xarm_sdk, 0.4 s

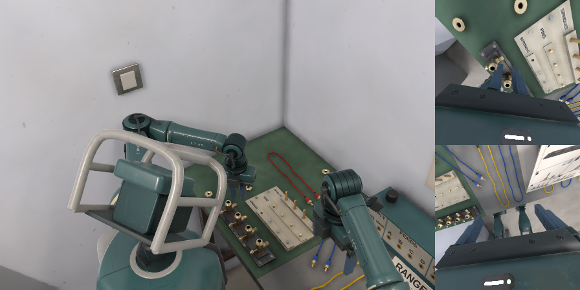R 413 -51 268, 0 0 -100, 0 -100 0, 110. L 356 357 91, 0 0 -100, 75 -66 0, 20. Base. Camera -5 -517 1096, 26 73 -64, 92 -39 -8
right.set_servo_cartesian([412.6, -50.9, 267.6, -180.0, -0.1, 0.0])
right.set_gripper_position(850)
left.set_servo_cartesian([356.2, 356.9, 91.4, -179.9, 0.0, 48.8])
left.set_gripper_position(156)
base.move(0.0, 0.0, 0.0)

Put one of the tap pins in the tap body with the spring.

right.set_servo_cartesian([413.3, -51.0, 267.3, -180.0, 0.0, 0.0])
left.set_servo_cartesian([450.2, 326.8, 66.3, -179.8, 0.2, 22.1])
